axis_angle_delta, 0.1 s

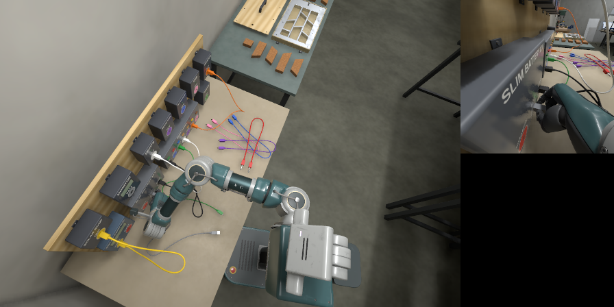R 629 -169 70, 53 -22 -82, -31 -95 5, 0, tips 9 53 117, 13 78 126, 6 45 63, -10 43 56, -22 42 51. Base. Camera 317 33 1211, -2 -40 -91, -98 -15 9

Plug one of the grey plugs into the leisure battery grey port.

position: -0.6 0.2 1.0; rotation: 0.85 -0.53 -0.04 0.4; gripper: 0.0; thumb: 0.0 0.0 -0.1; index: 0.0 0.1 0.0; middle: 0.0 0.0 0.0; ring: 0.0 -0.1 0.0; little: 0.1 0.0 0.0
